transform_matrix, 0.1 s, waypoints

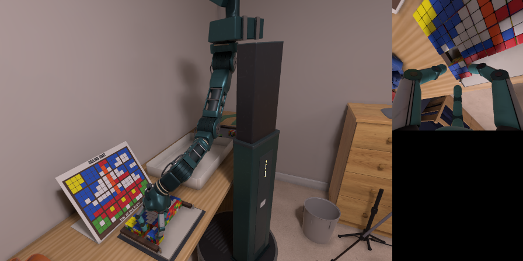R -67 564 858, -2 27 -96, -66 -73 -19, 52, tips 0 -34 152, 29 17 152, -30 17 152. Base. Camera -584 768 1443, 71 -60 -38, -66 -75 -7
matrix: 0.752 -0.658 -0.019 -0.067 -0.630 -0.728 0.270 0.564 -0.191 -0.191 -0.963 0.858; gripper: 0.052; thumb: 0.000 -0.034 0.152; index: 0.029 0.017 0.152; middle: -0.030 0.017 0.152
base: 0.000 0.000 0.000

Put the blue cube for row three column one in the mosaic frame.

matrix: 0.759 -0.651 -0.022 -0.114 -0.623 -0.735 0.268 0.532 -0.191 -0.190 -0.963 0.868; gripper: 0.054; thumb: 0.000 -0.035 0.152; index: 0.031 0.018 0.152; middle: -0.031 0.018 0.152
